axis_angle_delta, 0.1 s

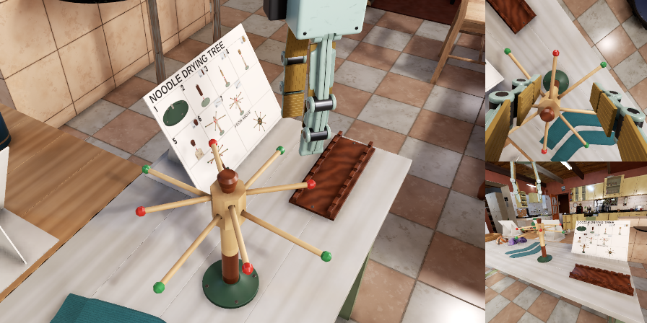R 860 -116 436, 0 0 -100, -69 73 0, 80. Camera 653 400 856, 38 -63 -67, -86 -51 0

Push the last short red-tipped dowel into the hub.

done
